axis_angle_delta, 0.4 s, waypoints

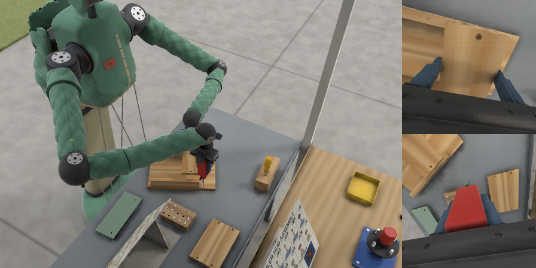R 749 -198 303, 0 1 -100, 100 -2 0, 42. L 573 -1 136, 0 0 -100, 88 48 0, 89. Base. Camera 1259 -1173 1612, -34 62 -71, 87 49 2

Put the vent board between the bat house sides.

right position: 0.0 0.1 0.1; rotation: -1.00 -0.08 0.03 0.1; gripper: 3.2
left position: -0.3 -0.1 -1.1; rotation: -0.60 -0.71 0.37 0.6; gripper: 8.0
base: 0.0 0.0 0.0
